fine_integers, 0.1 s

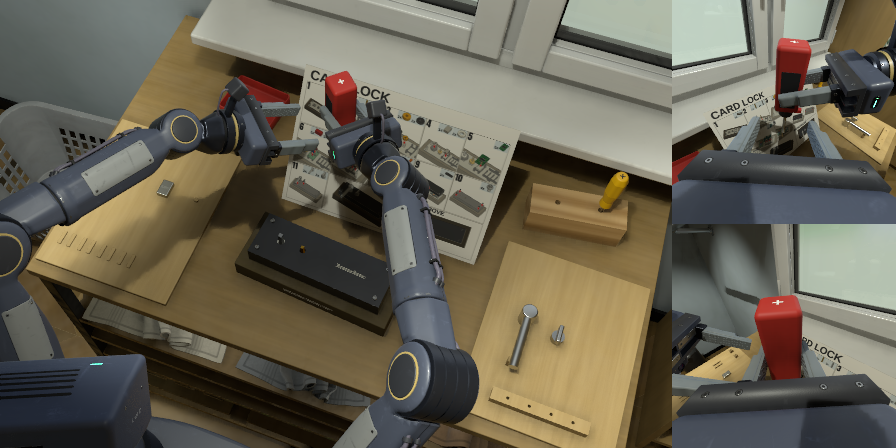R 680 -22 368, 67 67 -31, 71 -70 0, 42. L 632 29 354, 64 -64 -41, -71 -71 0, 68. Base. Camera -81 -298 1413, 46 17 -87, 36 -93 1
68007,-2153,36840,-20628,-8577,-14921,4182,63156,2927,35436,21619,-8883,13928,6833,0,0,0

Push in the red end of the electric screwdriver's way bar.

67964,-2127,36932,-20613,-8572,-14938,3194,64405,1317,34469,21605,-8919,13992,6832,0,-2,0
